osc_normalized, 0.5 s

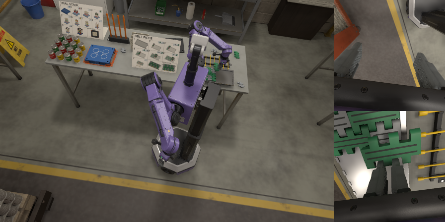R -106 -581 109, 0 -1 -100, 29 -96 1, 13. L -7 472 355, 0 0 -100, -29 -96 0, 94. Base. Camera -76 850 1525, 14 -49 -86, -92 -38 7

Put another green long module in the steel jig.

[-0.084, 0.054, -0.128, -0.005, 0.003, -0.019, 1.00, 0.000, 0.000, 0.000, 0.000, 0.000, 0.000, -1.00, 0.000, 0.000, 0.000]
